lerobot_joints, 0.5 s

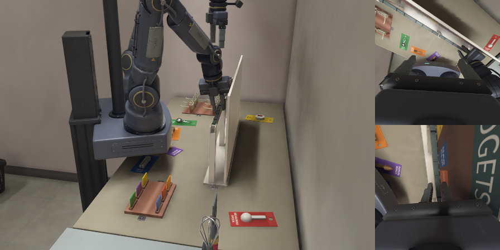R joints 7 7 19 134 -30 32 -33, 349 -155 250, 24 16 -96, 90 -40 16, 24. L joints -47 25 -4 77 -13 93 45, 377 -12 472, 0 0 -100, 0 -100 0, 110. Torso joints 567. Base. Camera -27 -1351 717, 19 90 -40, 98 -21 0
{"right_j1.pos": 7.0, "right_j2.pos": 6.8, "right_j3.pos": 19.3, "right_j4.pos": 133.6, "right_j5.pos": -30.0, "right_j6.pos": 31.6, "right_j7.pos": -32.8, "right_grip.pos": 22, "left_j1.pos": -47.5, "left_j2.pos": 24.7, "left_j3.pos": -3.6, "left_j4.pos": 77.0, "left_j5.pos": -12.8, "left_j6.pos": 92.6, "left_j7.pos": 45.0, "left_grip.pos": 100, "t1.pos": 566.7, "forward.pos": 0.0, "left.pos": 0.0, "turn_left.pos": 0.0}

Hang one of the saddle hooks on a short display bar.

{"right_j1.pos": 7.2, "right_j2.pos": -4.0, "right_j3.pos": 20.5, "right_j4.pos": 132.1, "right_j5.pos": -19.4, "right_j6.pos": 42.1, "right_j7.pos": -38.7, "right_grip.pos": 22, "left_j1.pos": -41.6, "left_j2.pos": 18.6, "left_j3.pos": -4.3, "left_j4.pos": 89.4, "left_j5.pos": -14.2, "left_j6.pos": 80.9, "left_j7.pos": 34.9, "left_grip.pos": 54, "t1.pos": 566.7, "forward.pos": 0.1, "left.pos": 0.0, "turn_left.pos": 0.0}
